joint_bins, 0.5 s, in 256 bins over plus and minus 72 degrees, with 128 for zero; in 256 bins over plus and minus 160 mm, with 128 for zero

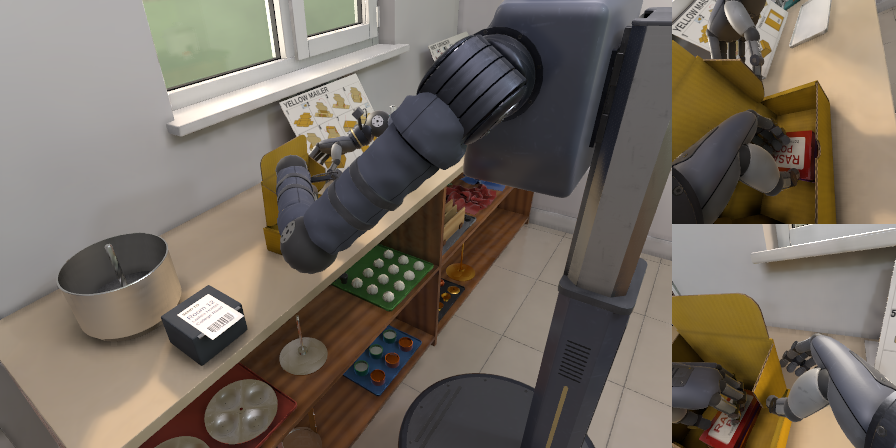R joints 27 23 -30 82 63 -41 19, 616 -65 917, 1 72 -69, 99 10 12, 45, tips 16 16 124, 21 76 125, 4 76 125, -12 76 122, -27 78 110. L joints 38 24 -54 84 51 -55 -13, 550 44 839, 0 0 -100, -58 81 0, 37, tips 15 -21 124, 22 -73 125, 4 -72 125, -12 -73 122, -28 -75 109. Torso joints 776. Base. Camera -154 756 1433, 56 -64 -52, -78 -62 -8

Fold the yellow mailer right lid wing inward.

134 121 125 124 120 122 138 93 126 133 128 128 128 128 128 123 128 128 122 128 128 124 128 128 128 128 128 128 128 128 96 127 128 129 127 129 129 128 128 128 128 128 128 128 128 128 128 128 128 128
